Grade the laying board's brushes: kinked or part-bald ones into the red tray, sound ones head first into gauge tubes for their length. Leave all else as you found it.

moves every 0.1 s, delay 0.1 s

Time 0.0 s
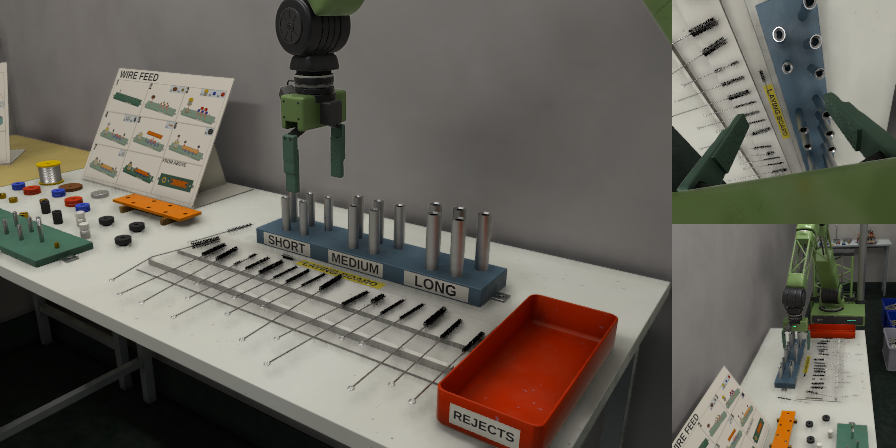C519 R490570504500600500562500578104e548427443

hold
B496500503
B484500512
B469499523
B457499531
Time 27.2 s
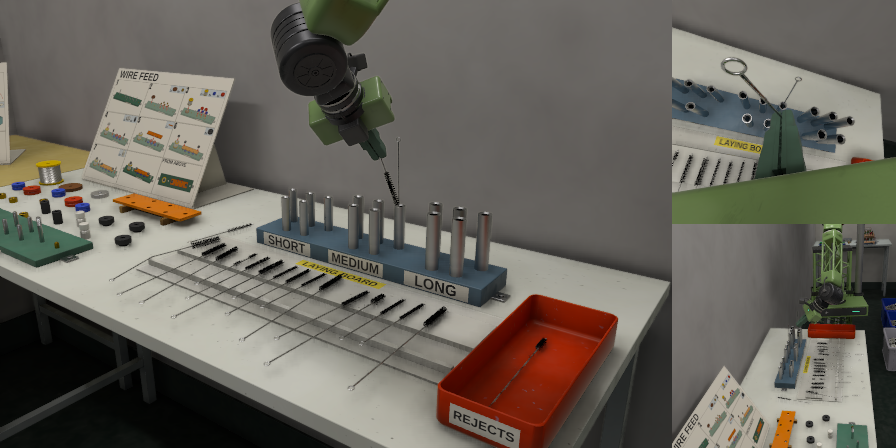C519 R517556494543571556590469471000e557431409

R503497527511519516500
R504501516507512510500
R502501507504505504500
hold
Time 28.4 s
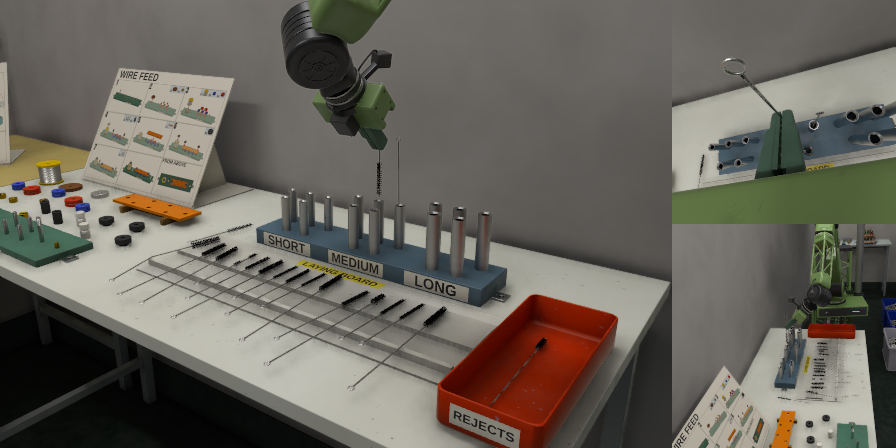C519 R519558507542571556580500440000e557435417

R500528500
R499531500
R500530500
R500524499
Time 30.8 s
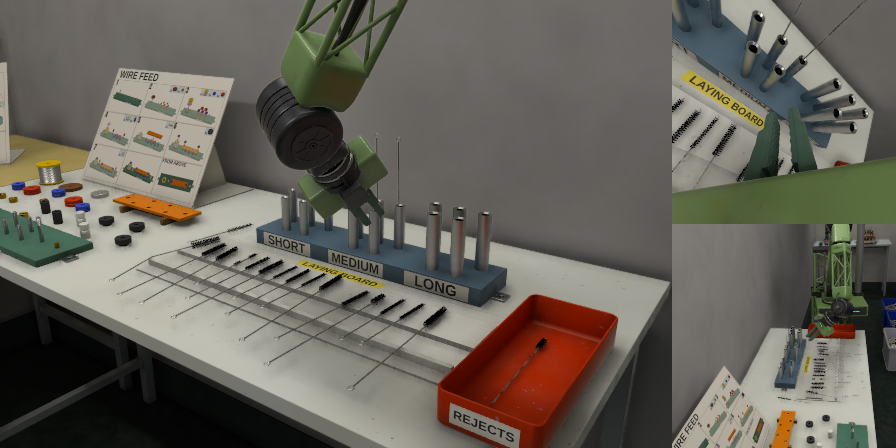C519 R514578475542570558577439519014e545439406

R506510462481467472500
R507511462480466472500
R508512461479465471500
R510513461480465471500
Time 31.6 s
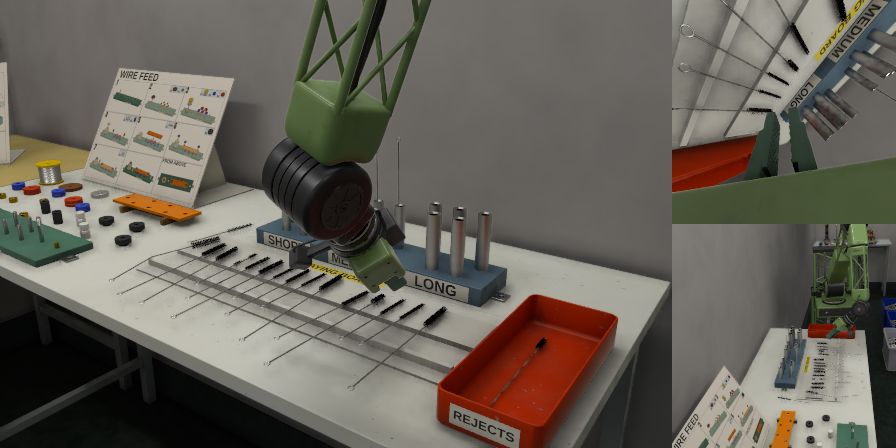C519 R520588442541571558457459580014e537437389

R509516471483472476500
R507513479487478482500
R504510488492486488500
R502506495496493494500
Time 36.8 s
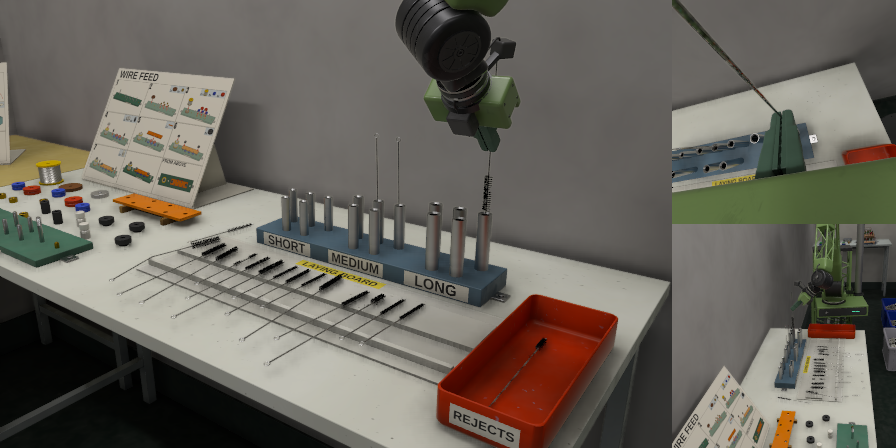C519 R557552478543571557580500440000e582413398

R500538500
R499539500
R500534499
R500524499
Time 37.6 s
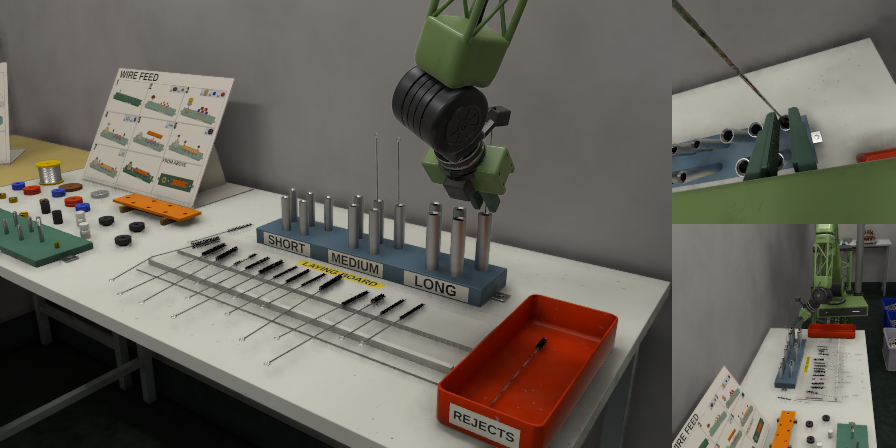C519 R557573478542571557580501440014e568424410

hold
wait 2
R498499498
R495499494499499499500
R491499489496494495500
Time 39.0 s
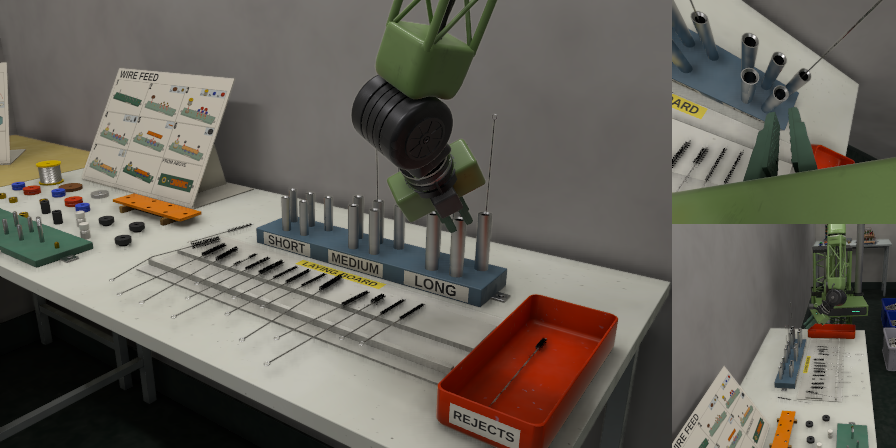C519 R543576463542572555585447504014e558426401

R484510483482471477500
R483510483482471477500
R483511483482471477500
R484512483482471477500
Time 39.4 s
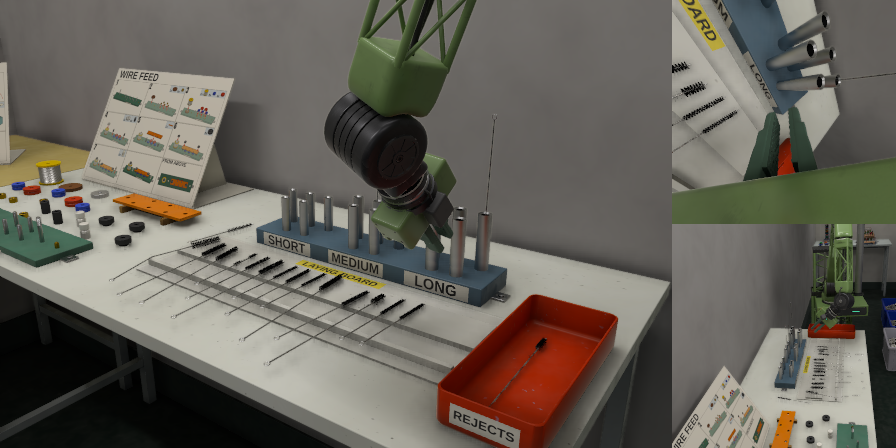C519 R536580456543573554550431553014e551430397

R485512484482471477500
R485512484483471477500
R484513484483470478500
R484513484482470477500
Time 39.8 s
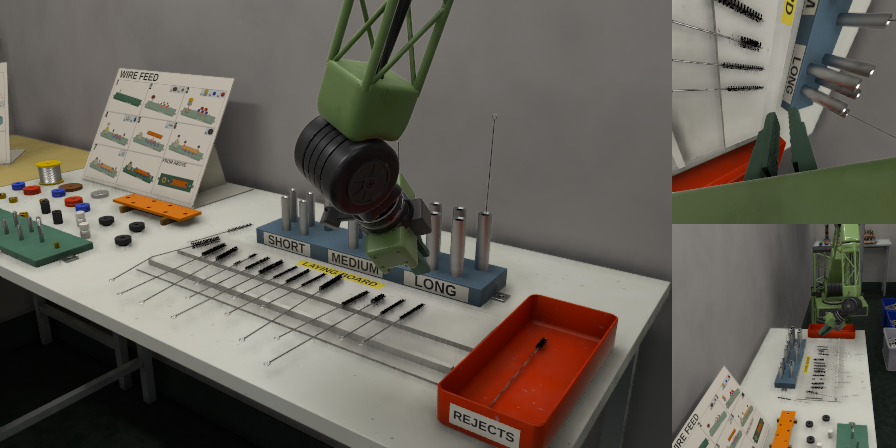C519 R529585448544572553497442581014e543434394

R484514485481470476500
R485515485482471477500
R487514487483473479500
R490513490487478483500
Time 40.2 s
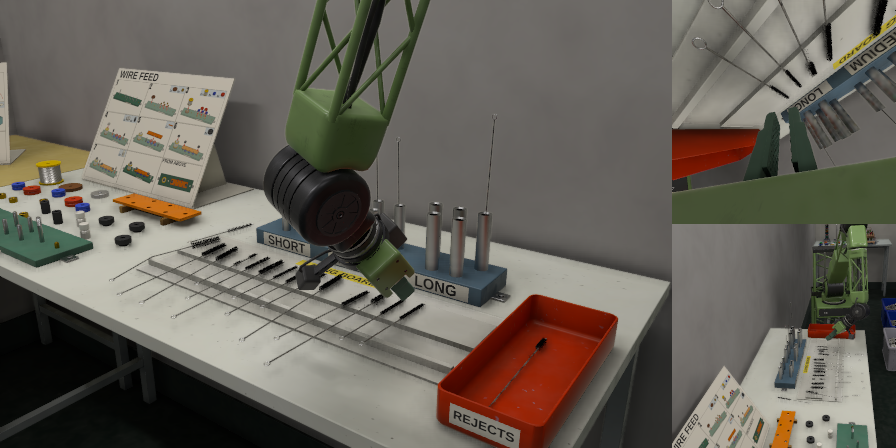C519 R522592442545572553444476580014e535440390

R494510495491485489500
R498505498495492494500
hold
hold
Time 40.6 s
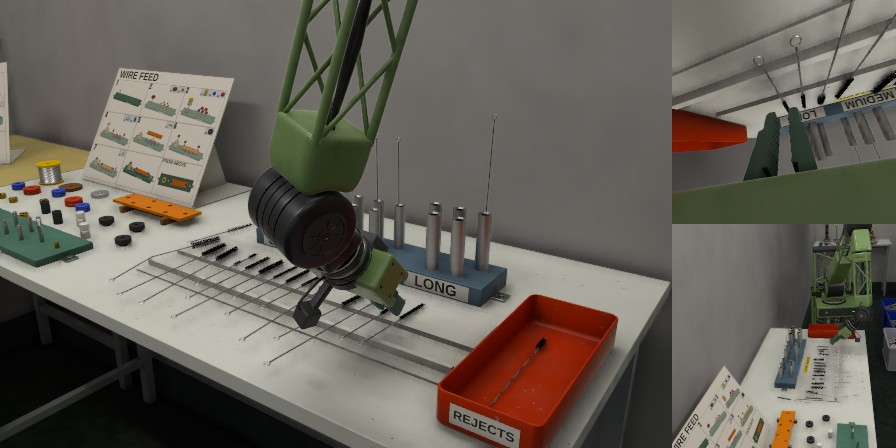C519 R519596439545572553424500565014e531444389

hold
R500506500500501500500
R499513500500502500500
R499516501
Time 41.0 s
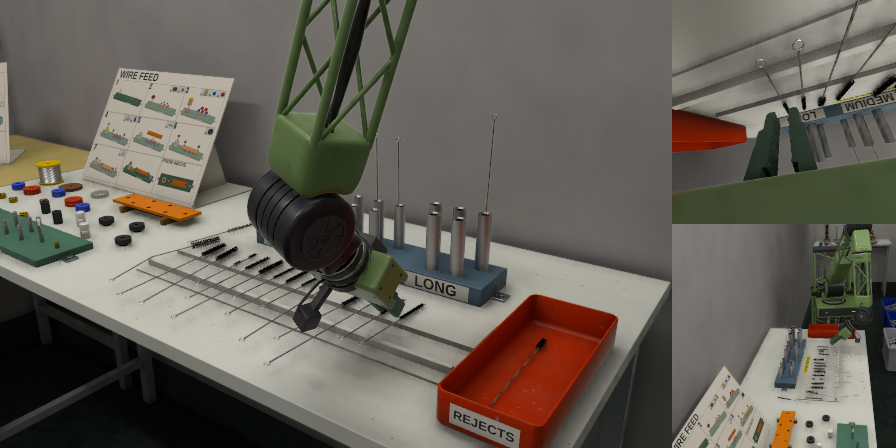C519 R518597439546572553424500565014e530445389

R500515501
R500511500
R500506499500501500486
hold
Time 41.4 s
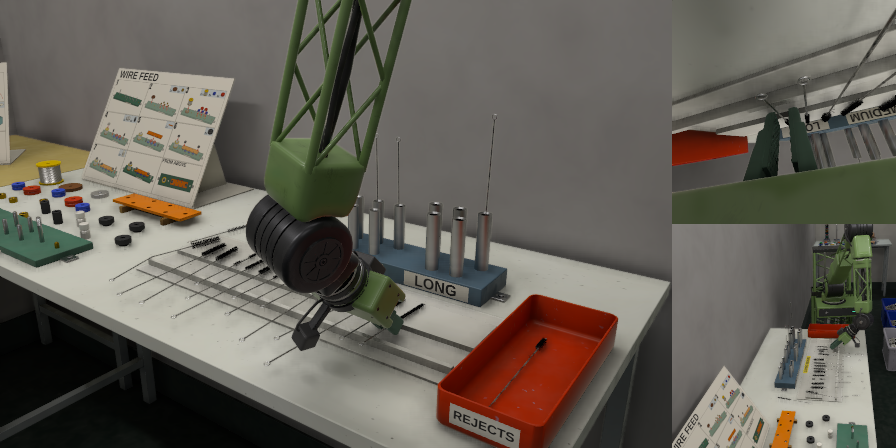C519 R518603439547571552425500566014e526449391

R500500500500500500500
hold
hold
hold
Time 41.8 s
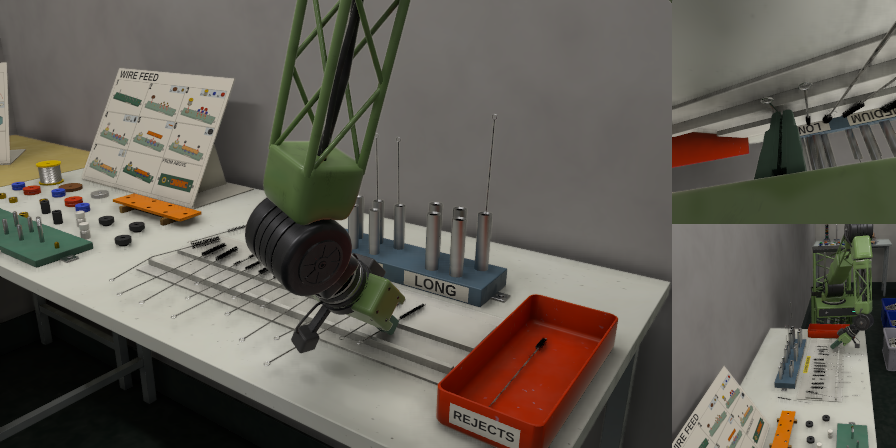C519 R518603439547571552426500567001e526450391

R500499500
R499494501
R499488502501501501500
R496478507504506505500
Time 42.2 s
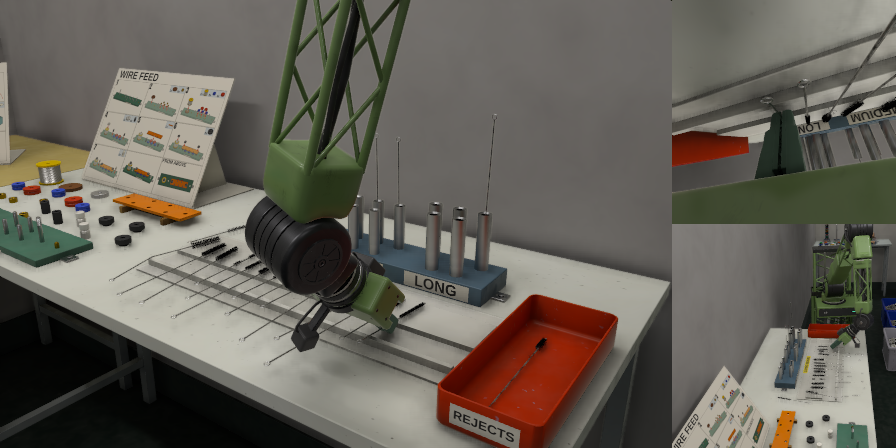C519 R518602439547571552426500567000e526449391

R493469514507512509500
R488464524512520515500
R485464531517527521500
R482466536520531525500
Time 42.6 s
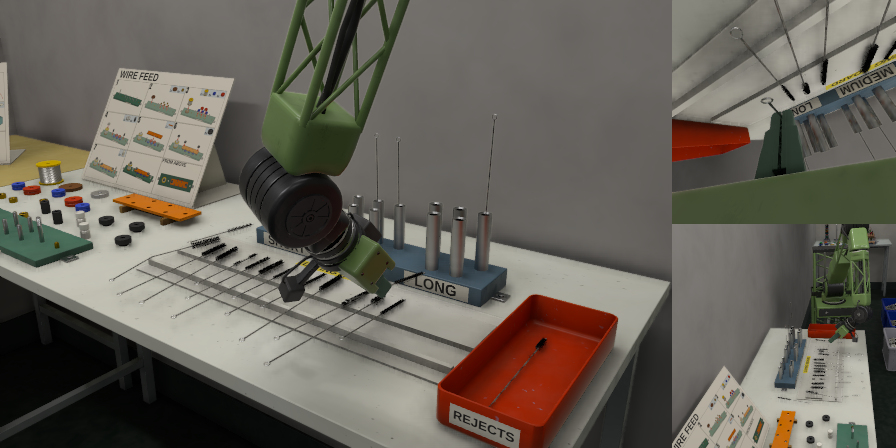C519 R515590445546572552440483578000e534442392

R481469539521533526500
R481473542521534527500
R481475543522534527500
R481476544522534527500
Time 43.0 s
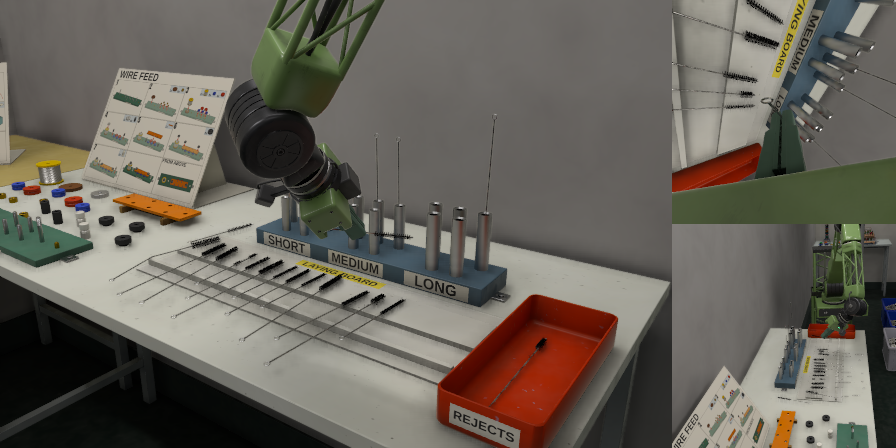C519 R507576462544573552497444583000e541438398

R481479545522534527500
R483480547522535527500
R484481547522534527500
R485484549522534527500
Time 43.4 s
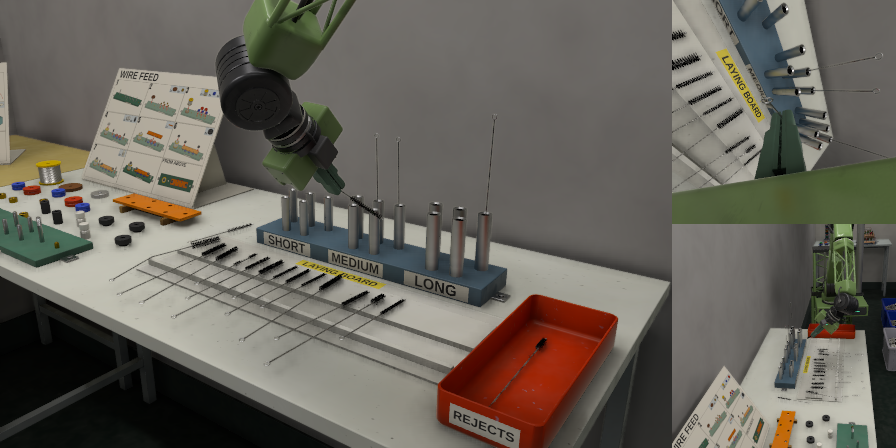C519 R500566482543573553559433545000e543440406

R487486550522534527500
R489489551522534527500
R493491551521533527500
R499496547519530525500
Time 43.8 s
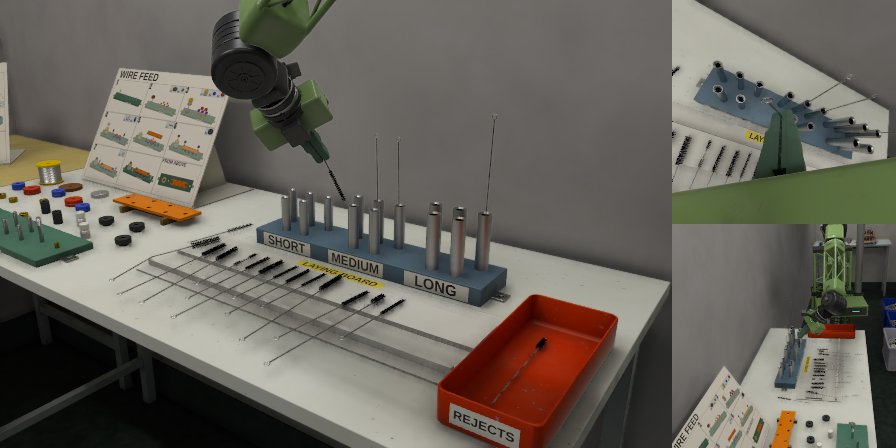C519 R495560504542572555590459485000e544445416

R504499540517526521500
R506502528513519514500
R506503516508511509500
R504501506504505505500
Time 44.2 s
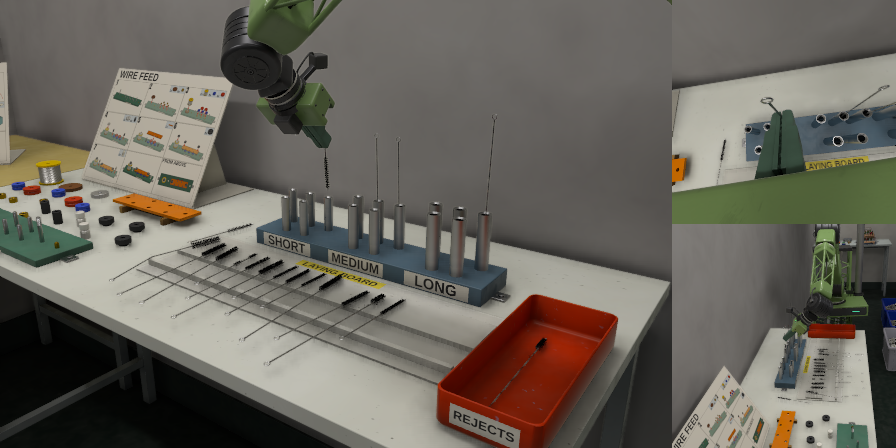C519 R496559521543571556583495444000e544451425

hold
hold
hold
R499503500
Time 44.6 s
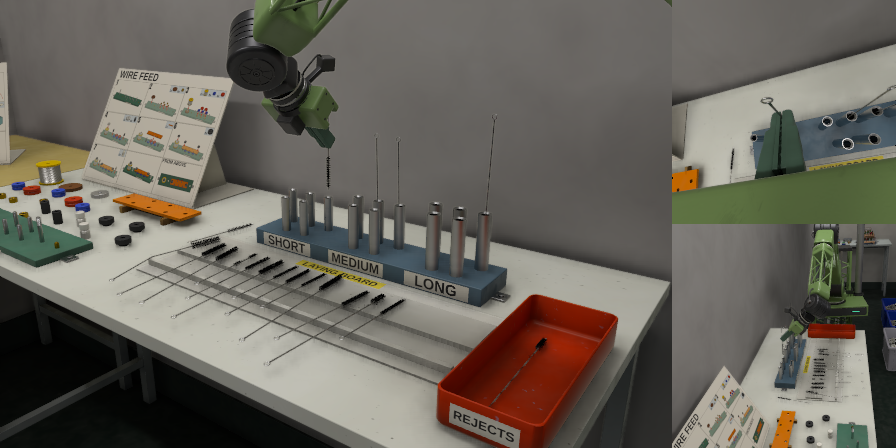C519 R497559523542571557580501440000e545451426

R499507500
R500512500
R500516500
R500521500
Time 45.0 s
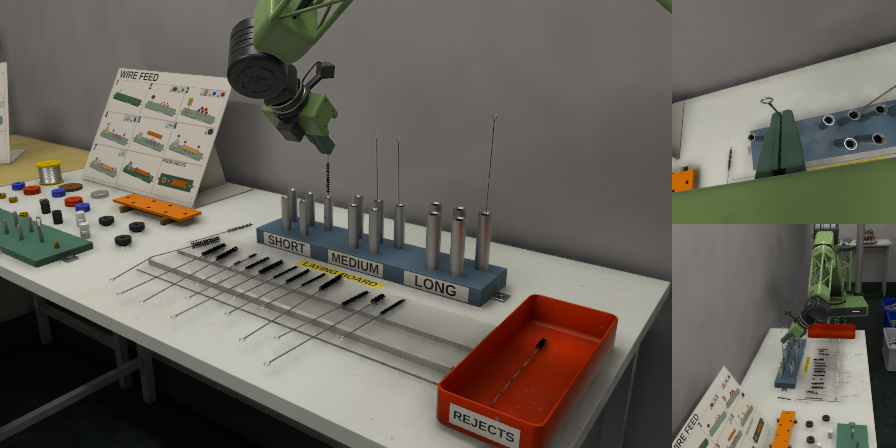C519 R497563523542571557580501440000e544452427

R500523500
R500523500
R500522500
R500520500
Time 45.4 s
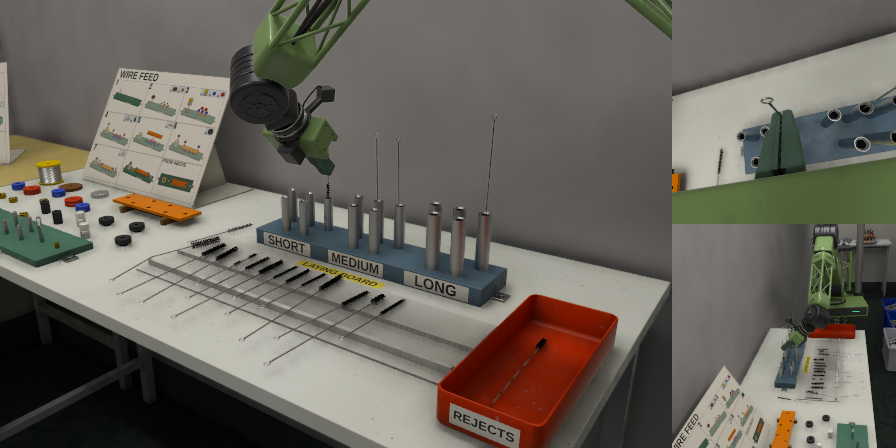C519 R497573523542571557580501440000e541457429

R500514500500500500510
R500508500500500500508
hold
hold
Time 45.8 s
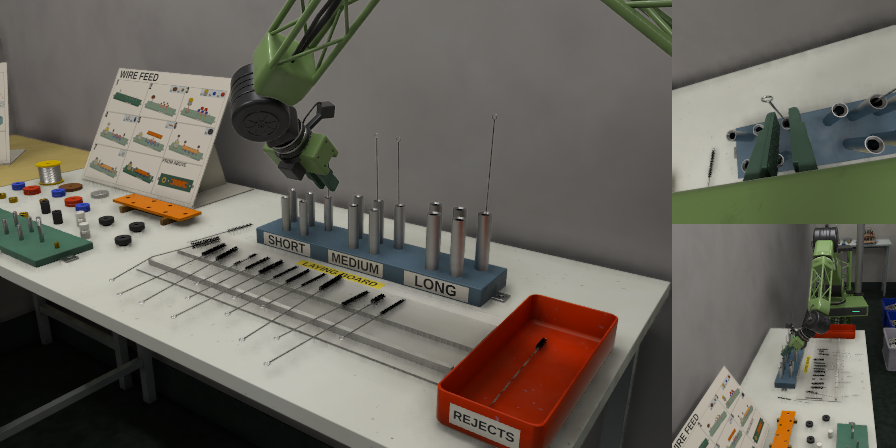C519 R497578523542571557580500440014e539460431

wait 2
R498499496
R495497490499499499500
R492496481496494495500
R492496472493488490500
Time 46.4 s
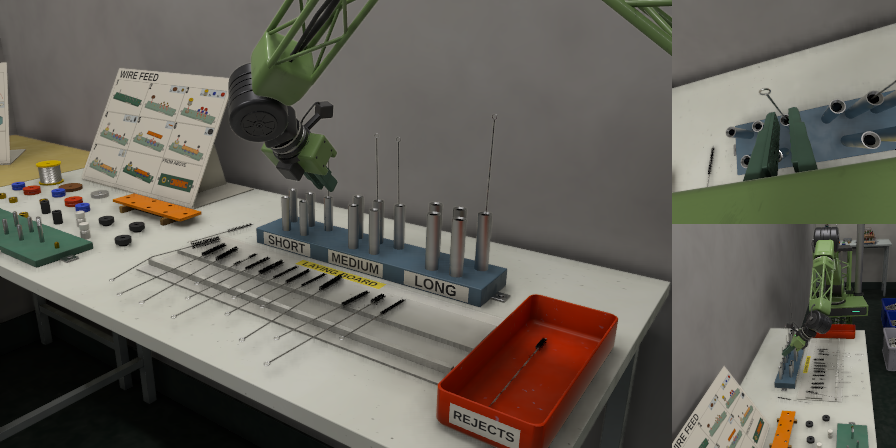C519 R496578521542571557580500441014e539459430

R495497463488480484500
R499499458484473479500
R503502457481469475500
R505505458480468474500
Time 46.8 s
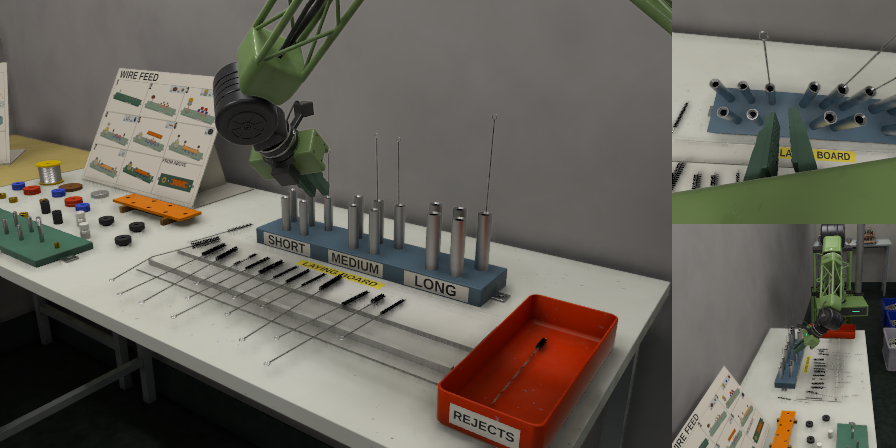C519 R493577506542571557591472468014e537454421

R507507459480467473500
R509508459480467473500
R511509459480467473500
R512509460480467474500
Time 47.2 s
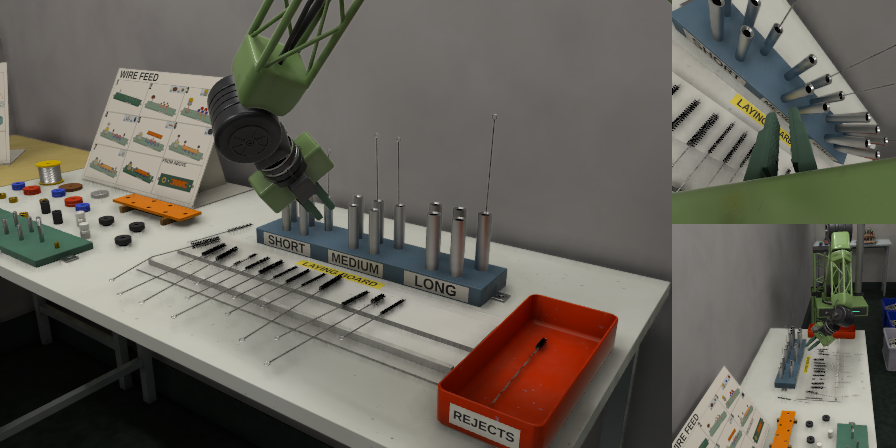C519 R496580488542572556573437526014e536449411

R513510460479467473500
R514511460479466472500
R515512460479465472500
R516513460479465472500
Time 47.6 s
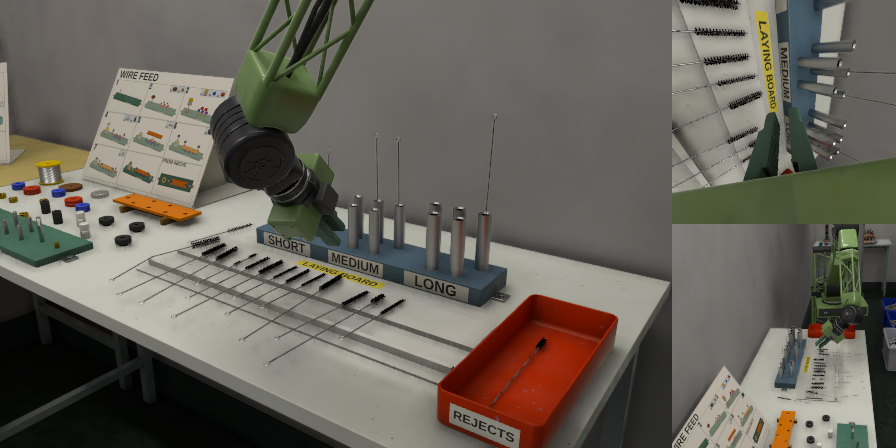C519 R501584470543572555519434572014e535446403

R516514461479466472500
R516515462479466472500
R516515465480468474500
R514514470482472477500
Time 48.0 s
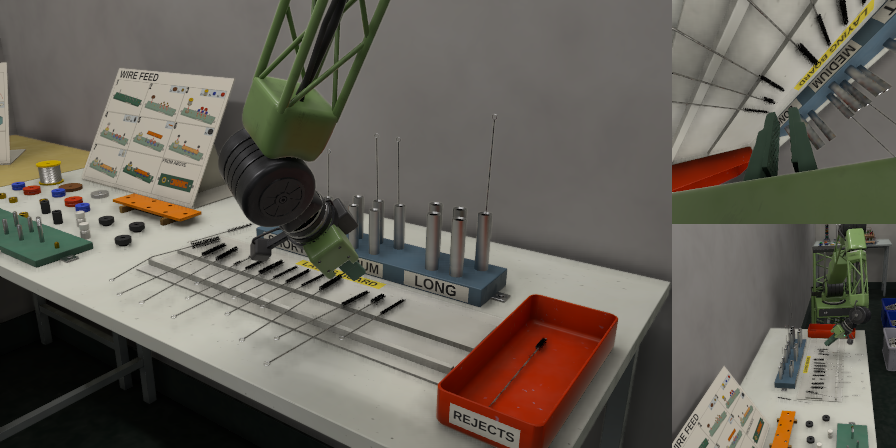C519 R508590453544572554454466582014e532444395

R510512479487479483500
R506510488492486489500
R503506495495493494500
hold
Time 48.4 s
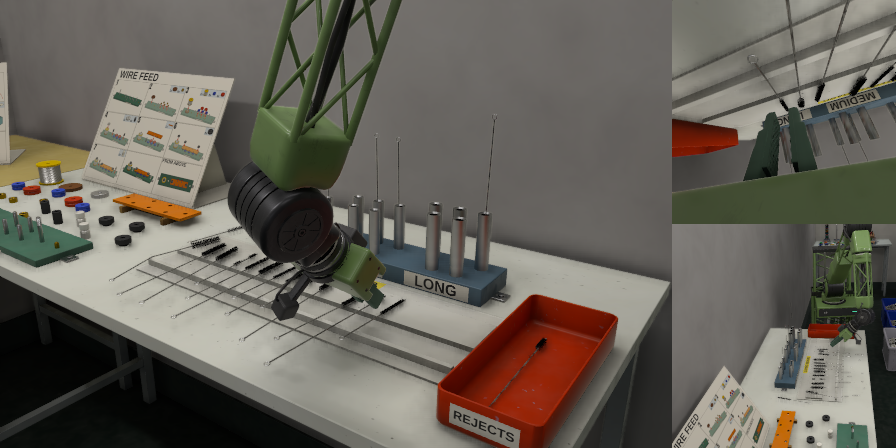C519 R512595443544571555424497565014e529445390

hold
R499506500500501500500
R499512500500502500500
R499516501
